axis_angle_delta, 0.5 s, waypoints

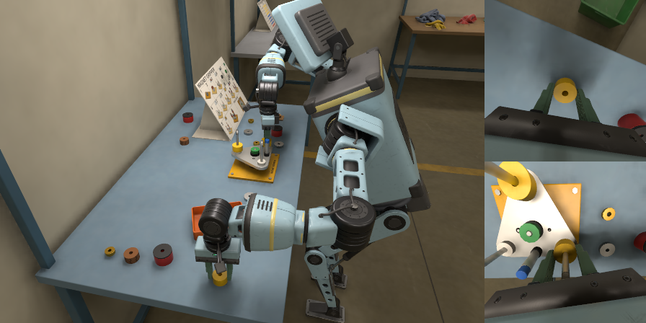R 363 33 100, 0 0 -100, 30 -95 0, 40. L 332 650 25, 0 0 -100, 98 22 0, 41. Base. Camera 91 1171 774, 26 -79 -56, -95 -31 -1

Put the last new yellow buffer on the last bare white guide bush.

right position: -0.1 -0.1 0.0; gripper: 5.3
left position: 0.0 0.0 0.0; rotation: 0.08 -0.95 0.29 0.1; gripper: 3.0
base: 0.0 0.0 0.0
